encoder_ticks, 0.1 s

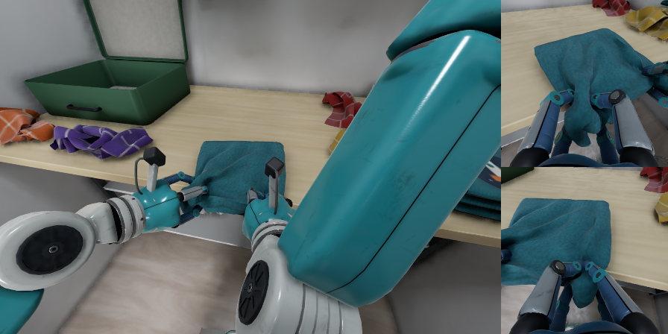R joints 84 -4 -128 102 -160 93 105, 374 -3 812, 86 9 -51, -28 -74 -61, 9, tips 0 -9 122, 5 0 127, 0 14 126, -13 0 123. L joints -20 2 -18 116 -157 39 -75, 385 130 811, 76 -44 -47, -6 -78 62, 8, tips 0 13 120, 12 0 121, 0 -9 124, -8 0 124. Torso joints 492. Base. Head 5 42. Camera 158 7 1092, 74 7 -67, 9 -100 0
3002,2003,586,3203,229,3107,3238,9,0,-9,122,5,0,127,0,14,126,-13,0,123,1826,2069,1848,3369,266,2496,1193,8,0,13,120,12,0,121,0,-9,124,-8,0,124,492,0,0,2048,2106,2525

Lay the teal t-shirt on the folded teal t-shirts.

3003,2005,582,3195,223,3102,3237,0,0,15,103,-40,0,84,0,-30,85,24,0,91,1827,2069,1848,3368,266,2496,1194,0,0,-6,107,-19,0,94,0,30,88,31,0,87,492,0,0,2048,2105,2524
